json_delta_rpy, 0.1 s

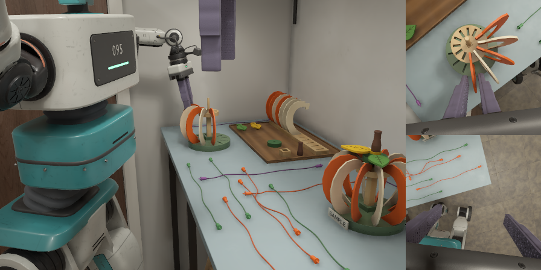R 397 -191 404, 0 0 -100, 0 -100 0, 128. L 153 570 137, 20 -2 -98, -10 -100 0, 20. Base. Camera 487 -731 459, -20 93 -30, 98 21 -2

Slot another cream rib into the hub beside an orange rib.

{"left": {"position": {"x": -1.7, "y": 0.6, "z": 10.9}}}
